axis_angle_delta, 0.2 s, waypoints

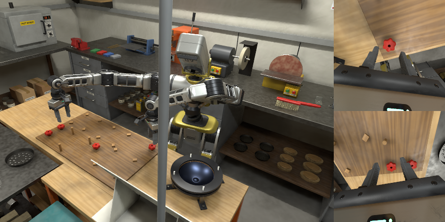R 405 -627 111, 0 2 -100, 99 -12 -1, 52. L 350 -119 78, 0 0 -100, -70 -71 0, 52. Base. Camera 1246 289 823, -81 -30 -51, -36 93 3

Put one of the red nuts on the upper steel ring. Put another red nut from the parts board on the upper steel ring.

right position: -0.3 -4.9 -3.1; rotation: -0.06 -0.05 -1.00 5.9
left position: 0.1 0.0 0.1
base: 0.0 0.0 0.0
